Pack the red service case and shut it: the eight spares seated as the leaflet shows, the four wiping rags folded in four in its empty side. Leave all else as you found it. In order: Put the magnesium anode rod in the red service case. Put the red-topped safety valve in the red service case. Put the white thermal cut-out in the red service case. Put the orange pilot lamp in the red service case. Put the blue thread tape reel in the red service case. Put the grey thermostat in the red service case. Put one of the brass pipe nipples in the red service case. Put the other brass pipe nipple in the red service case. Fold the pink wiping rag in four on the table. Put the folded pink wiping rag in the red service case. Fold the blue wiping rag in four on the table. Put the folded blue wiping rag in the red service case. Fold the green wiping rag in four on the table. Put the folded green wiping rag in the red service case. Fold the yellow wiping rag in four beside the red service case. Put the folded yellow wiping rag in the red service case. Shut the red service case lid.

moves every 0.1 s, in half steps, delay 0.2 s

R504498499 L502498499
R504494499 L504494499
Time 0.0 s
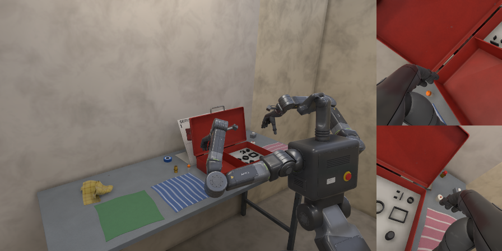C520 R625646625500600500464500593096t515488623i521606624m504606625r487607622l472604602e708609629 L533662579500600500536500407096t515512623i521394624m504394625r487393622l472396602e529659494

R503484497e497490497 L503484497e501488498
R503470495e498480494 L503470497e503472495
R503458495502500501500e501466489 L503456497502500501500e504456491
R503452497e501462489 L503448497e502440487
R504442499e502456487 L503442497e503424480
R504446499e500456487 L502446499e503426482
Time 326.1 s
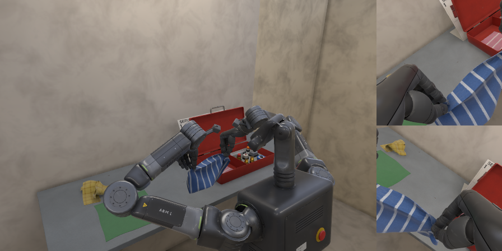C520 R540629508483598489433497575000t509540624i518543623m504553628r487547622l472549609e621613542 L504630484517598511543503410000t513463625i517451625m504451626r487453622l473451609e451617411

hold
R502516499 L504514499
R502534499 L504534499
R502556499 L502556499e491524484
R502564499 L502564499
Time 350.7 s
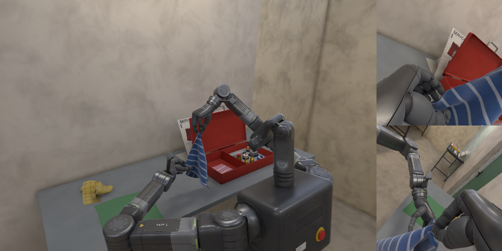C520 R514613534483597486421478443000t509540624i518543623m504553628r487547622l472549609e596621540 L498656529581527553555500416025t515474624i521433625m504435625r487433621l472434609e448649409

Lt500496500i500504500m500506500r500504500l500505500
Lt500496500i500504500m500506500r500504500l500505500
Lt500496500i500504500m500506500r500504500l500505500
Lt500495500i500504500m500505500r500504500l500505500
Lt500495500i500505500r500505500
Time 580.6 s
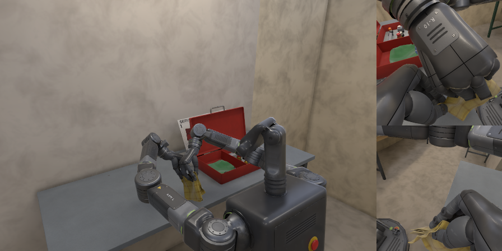C520 R506657505527588461418500443000t511537625i523548625m503552627r488547622l472549610e583643531 L493664522527588461418500443000t513464625i517449625m502452626r488453622l472451609e464633453

hold
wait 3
R498500494506500505500 L498496494506500505500
R495504491510500507500 L494494493510500507500
R490506488518502511500 L489490491518500511500
R488508487521500515500 L485490490521500515500e471484465
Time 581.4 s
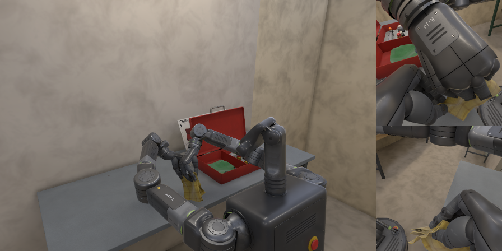C520 R505658505526589463418500443000t511537625i523548625m503552627r488547622l472549610e583643531 L493664522525589463418499443000t513464625i517449625m502452626r488453622l472451609e464633453

R487508485523500516500 L484488488523500516500
R487510485523500516500 L484488488523500516500
R486510487523500516500 L486490487523500516500
R486510489524500518500 L486490487523500516500
R486510487524500518500 L486490487523500516500
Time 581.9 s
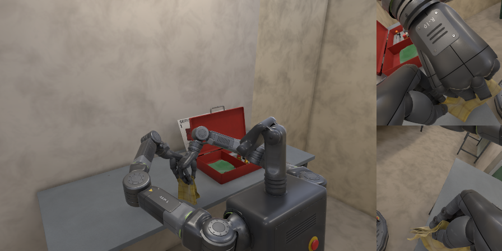C520 R502661503515597480418501443000t511537625i523548625m503552627r488547622l472549610e584642532 L488663520514597480418500443000t513464625i517449625m502452626r488453622l472451609e456630444

R488510487523500516500 L486490489523500516500
R489508491518500513500 L489492491518500513500
R494504493513500509500 L493494492513500509500
L496496495507500504500
R501500498502500501500
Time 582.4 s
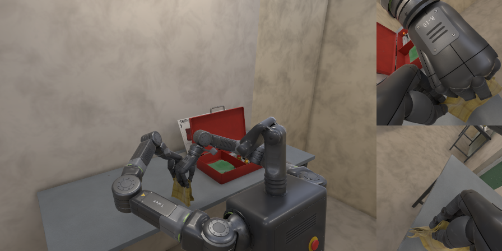C520 R497664501502600499418501443000t511537625i523548625m503552627r487547622l472549610e586642532 L484661518501600498418500443000t513464625i517449625m502452626r488453622l472451609e450629435

hold
hold
hold
B504494500
B510484501
B517472501
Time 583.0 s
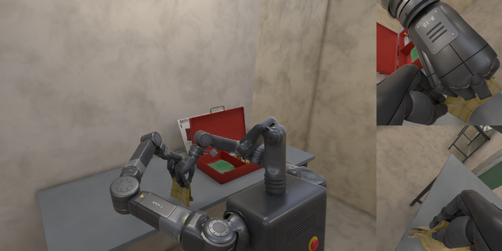C520 R497664501501600500418501443000t511537625i523548625m503552627r487548622l472549610e586642532 L484661518500600500418500443000t513464625i517449625m502452626r488453622l472451609e449629433

B523462501
B528453500
B532447501
B534444501
R501496496 B534444502
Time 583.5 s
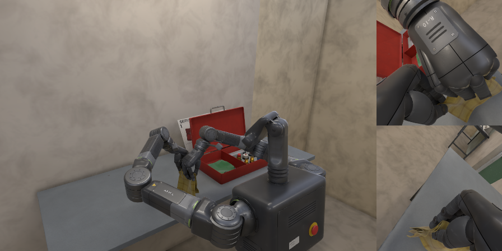C520 R504664517501600500418501443000t511537625i523548625m503552627r487548622l472549610e594642549 L491661534500600500418500443000t513464625i517449625m502452626r488453622l472451609e457629449

B532446501
B530451501
B526458501
B520467501
B513478501
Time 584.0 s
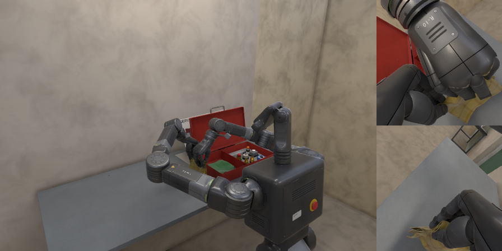C520 R518664547501600500418501442000t511537625i523548625m503552627r487548622l472549610e607642578 L505661564500600500418500442000t513464625i517449625m502452626r488453622l472451609e470629478

B507489500
hold
hold
hold
hold
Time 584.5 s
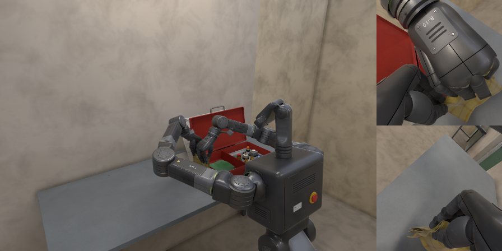C520 R523664557501600500418501442000t511537625i523548625m503552627r487548622l472549610e611642589 L509661574500600500418500442000t513464625i517449625m502452626r488453622l472451609e475629488

hold
hold
hold
hold
hold
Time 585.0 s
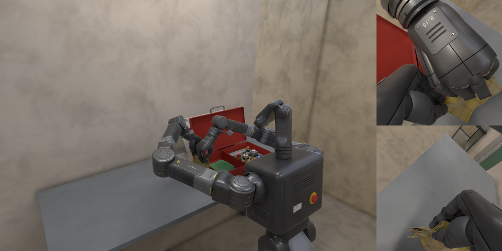C520 R523664558501600500418501442000t511537625i523548625m503552627r487548622l472549610e611642589 L509661574500600500418500442000t513464625i517449625m502452626r488453622l472451609e475629489

hold
hold
R508506506 L510504507
R515514514 L517512516
R524524524 L526522526500502500500
R528526531501502502500 L530526533
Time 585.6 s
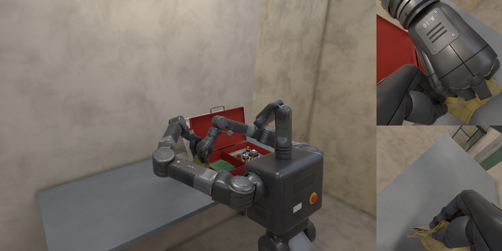C520 R523665558501600500418501442000t511537625i523548625m503552627r487548622l472549610e612642589 L510661575500600500418500442000t513464625i517449625m502452626r488453622l472451609e475629489

R530526531 L535526534
R529524529498502501500 L536524531501502502500
R530520525 L539524528
R529516521500500500500 L539522528
R530512518 L541520528e524504531
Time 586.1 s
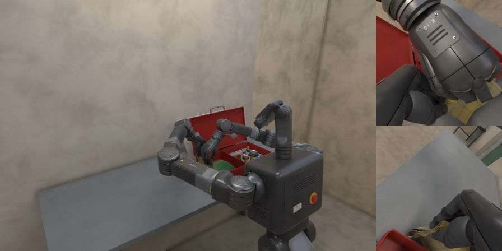C520 R530672565500600500418500443000t511537625i523548625m503552627r488547622l472549610e619647591 L518668583500600500417500444000t513464625i517449625m502452626r488453622l472451609e479632497

R530512518 L543520527e525502530
R533512520 L543518527
R536510523 L543518527
R538510524 L543520527
R538510524 L543520527
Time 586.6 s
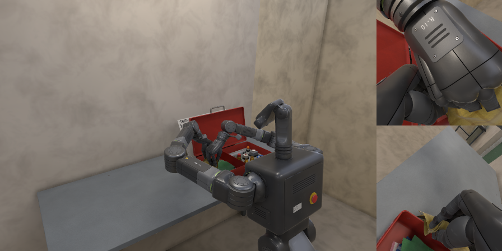C520 R537675571500600500418500443000t511537625i523548625m503552627r488547622l472549610e628650593 L528674590500600500417500444000t513464625i517449625m502452626r488453622l472451609e486633504

R538512524 L543518527
R538512524e540502501 L541518528
R541514526 L541518526
R541514526 L541518526
R541516526 L543516527e542506531
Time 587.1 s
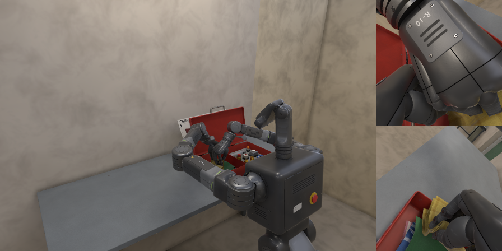C520 R547679577500600500418500443000t511537625i523548625m503552627r488547622l472549610e637652593 L538679598500600500417499444000t513464625i517449625m502452626r488453622l472451609e493636512

R541514526 L541514528e544504531
R535510521 L533510522e536502523
R525506514 L522508512
L512502505
R502498499
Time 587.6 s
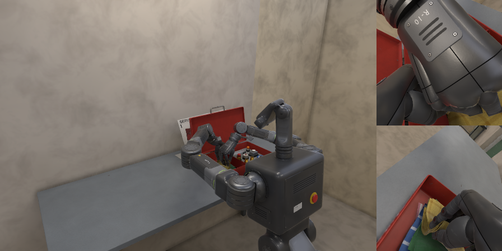C520 R556682584500600500418500443000t511537625i523548625m503552627r488547622l472549610e648654592 L548683604500600499417499444000t513464625i517449625m502452626r488453622l472451609e503637519

hold
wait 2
Rt507526490m502490495 Lt504476491
Rt506516494i498498498m501498497r499507501l499505500 Lt503485494i503507497m501500498r499494501l499495501
Rt505498498i499512501m501512500r499520502l498515501 Lt502500498i504493500m501489500r500487501l499487501
Rt504486499i499521500m501517498r499520500l500522500 Lt501509500i502485501m501485500r499483501l500480501
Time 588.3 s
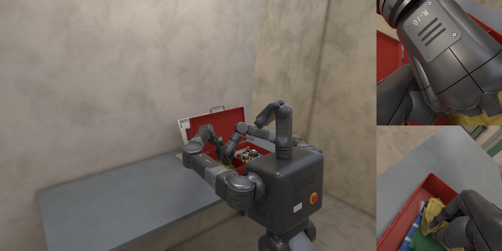C520 R557683585500600500418500443000t511537625i523548625m503552627r488547622l472549610e649654592 L549683605500600500417500444000t513464625i517449625m502452626r488453622l472451609e504638520

Rt504482500i499521500m501515498r501513499l501516500 Lt501512500i501484499m501487499r501489499l501485500
Ri499515500m500510499r501508498l501507499 Lm501490500r501492499l501493499
Rt500494500i499505500m500504500r501505499l501505499 Lt500504500i501496499r501495499l501498499
Rt500499500 Lr500496500
R499496498 Li500501501
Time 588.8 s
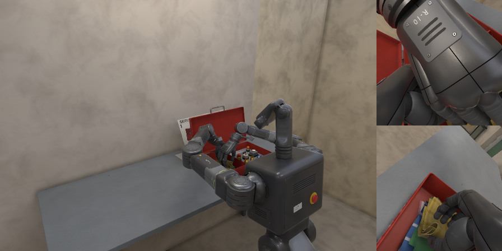C520 R557683585500600500418500443033t515523624i521571625m504570625r487568622l472570610e649654592 L549683605500600500417500444024t515473624i521433625m504435625r488436622l472431610e504638520

hold
hold
R502496499 L501498498
R506494500 L502498499
R512494505 L507496502
R514494506 L509494504
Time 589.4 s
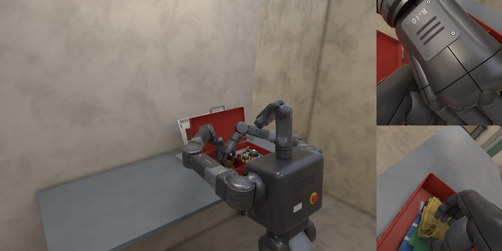C520 R557682585500600500418500443035t515522624i521572625m504571625r488572621l473574609e649654592 L549683605500600500417500444026t515474624i521433626m504433626r488432622l472430609e504638520

R517494510 L510492505
R518492511 L509492504
R518490511 L507488502
R515486508 L504484499
R511478503 L499474498
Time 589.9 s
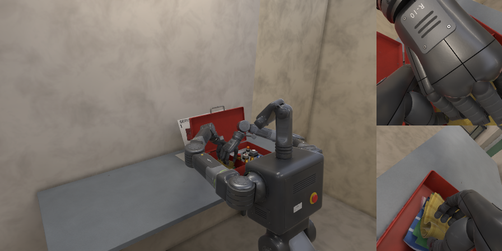C520 R561681588500600500418500443035t515522624i521572625m504571625r488572621l473574609e652653592 L551683607500600500417500444026t515474624i521433626m504433626r488432622l472430609e507637521

R506470500 L496466493
R506458498 L488454487
R508450498 L475442480
R513440494 L459430468
R520432490e507468502 L445426455e452462464
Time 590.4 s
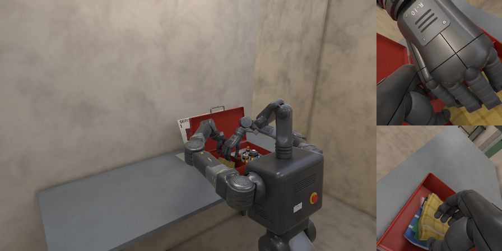C520 R564675589500600500418500443035t515522624i521572625m504571625r488572621l473574609e653651592 L550675606499600500417500444026t515474624i521433626m504433626r488432622l472430609e507634521

R526430488e513466500 L433432442e440464453
R526438488 L433442440e442474450
R516462491 L455466461e466488468
hold
hold
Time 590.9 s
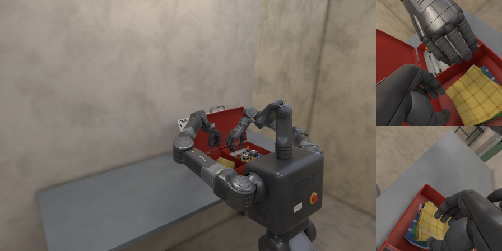C520 R569660587500600500418500443035t515522624i521572625m504571625r488572621l473574609e655644592 L537660596499600500418500443026t515474624i521433626m504433626r488432622l472430609e494626511

hold
hold
R499496496
L498496494
R497494497
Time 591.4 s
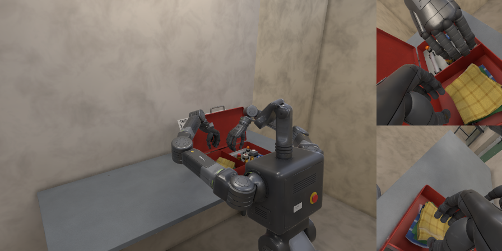C520 R570659587500600500418500443035t515522624i521572625m504571625r488572621l473574609e656643592 L535659594500600500417500444026t515474624i521433626m504433626r488432622l472430609e493625510

L499498496
L499498496
R499498496
hold
hold
B496500500
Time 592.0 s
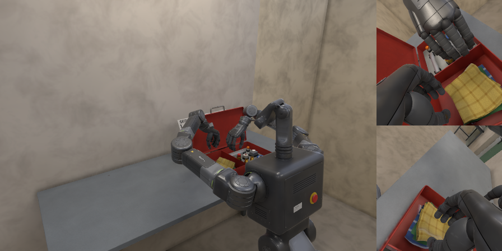C520 R569659587500600500418500443035t515522624i521572625m504571625r488572621l473574609e655643592 L535659594500600500417500444026t515474624i521433626m504433626r488432622l472430609e493625510

B484501500
B468502501
B454502502
B446502502
B444502502
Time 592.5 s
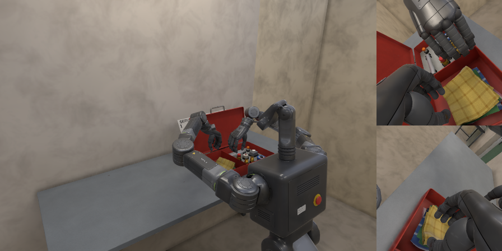C520 R573659581500600499418500443035t515522624i521572625m504571625r488572621l473574609e659643587 L539660588500600499418499443026t515474624i521433626m504433626r488432622l472430609e495625504

B450502501
B463502501
B480501501
L492504507
hold
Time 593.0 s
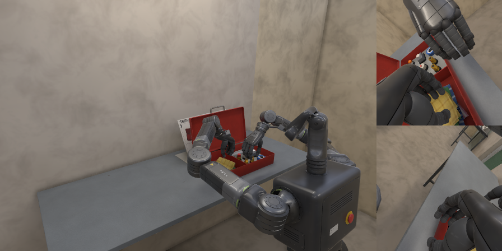C520 R587658558499600501418500443035t515522624i521572625m504571625r488572621l473574609e671643565 L553658564499600500418500443026t515474624i521433626m504433626r488432622l472430609e509626482

hold
hold
hold
hold
hold
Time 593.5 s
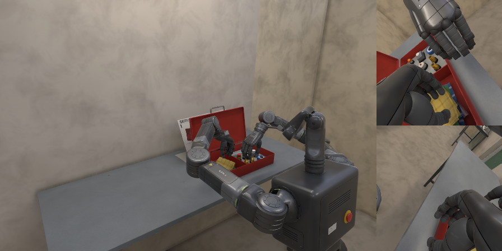C520 R585659559500600500418500443035t515522624i521572625m504571625r488572621l473574609e672643564 L551659566500600499418499443026t515474624i521433626m504433626r488432622l472430609e510626481

hold
hold
hold
hold
R498488507503508503500t500502500i500499500m500499500r500498500l500498500 L490494488500496500500
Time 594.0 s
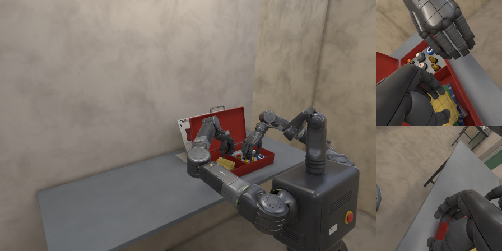C520 R586659559500600500418500443035t515522624i521572625m504571625r488572621l473574609e672643564 L551659565500600500418500443026t515474624i521433626m504433626r488432622l472430609e510625481

R495478520506516507500t501509498i500496499m500498499 L480492481500490500500
R493466533507524510500t500502500i500499500m500499500 L469490474500484500500
R490460538510528512500t501508498i500496499m500498499 L464488469500480500500
R490458543510532514500t499497501i500500501m500499500 L461486466502480499500
R491458542510532514500t500504500i500498500 L461486466502480499500
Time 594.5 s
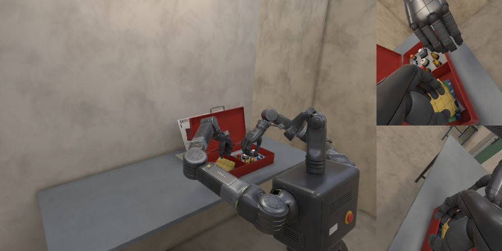C520 R585654564495600504412498453028t515527623i521569625m504570625r488570621l473572609e673642564 L547658562500600500423499437026t515474624i521433626m504433626r488432622l472430609e506625477

R491458542511532516500t499496502i500501501m500500501 L463486465500480500500e468488455
R490456543513534515500t500497501i500501500 L461486466500478500500e473482458
R490458543512534513500 L461486466500480500500
R490454543510532514500 L461484466500480500500
R490462543510532514500 L461490466499480498500
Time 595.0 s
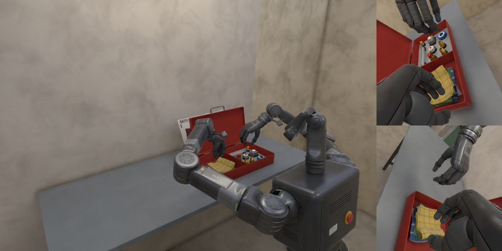C520 R582646574487598514404490476028t515526624i521569626m504569625r488570621l473572609e676639563 L539655555500600500434500425026t515474624i521433626m504433626r488432622l472430609e497622466

R488458543511532516500 L459488468500478500500
R486460544509530516500 L461490468500480500500
R482462547508530519500 L465490466502480499500
R480464552506530521500 L465492466506482498500
R475464551505528524500 L466494468512484499500e478502446
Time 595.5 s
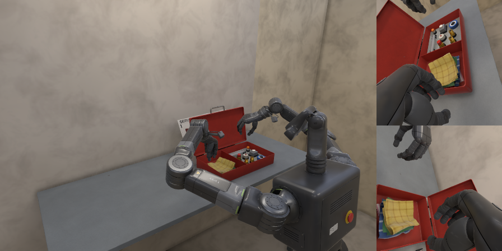C520 R579634588480594527403478504030t515524625i521569625m504569625r488570621l473572609e676635563 L528653546500600500449500414026t515474624i521433626m504433626r488432622l472430609e492621455

R474466553505526526500e487498504 L468496468515486500500e479504442
R472466554505526526500 L468498468516488499500e480506439
R474464553505528526500 L470494469516488497500e483510440
R473468552505528524500 L470498469516486497500
R474468553505528526500 L470500469516486497500
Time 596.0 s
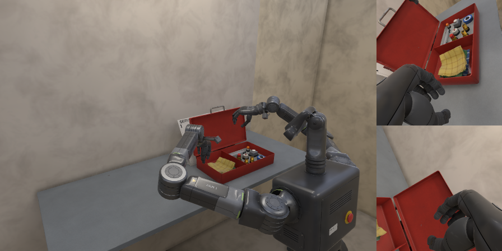C520 R572626602469587537413458525030t515524625i521569625m504569625r488570621l473572609e673635564 L520652539500599511461511409026t515474624i521433626m504433626r488432622l472430609e486621441

R472468554505526526500 L468500470514486498500
R474468553503526526500 L469500472514486498500
R474466553503526524500 L471498471515486500500
R474466553505528524500 L471498471516486499500
R474466553505528526500 L470498469516486497500
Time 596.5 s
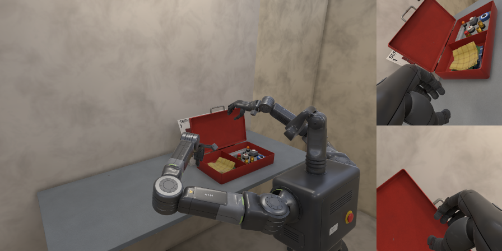C520 R566619615461580546429442540030t515524625i521569625m504569625r488570621l473572609e666635565 L513652534500597523471522407026t515474624i521433626m504433626r488432622l472430609e483625427

R471468552505528526500 L470498469516486497500
R473470552505526524500 L473498470514488498500
R479474542504522520500 L479498477512490499500
R488480529502516514500 L485500484508492500500
R494488514502510508500 L493498492
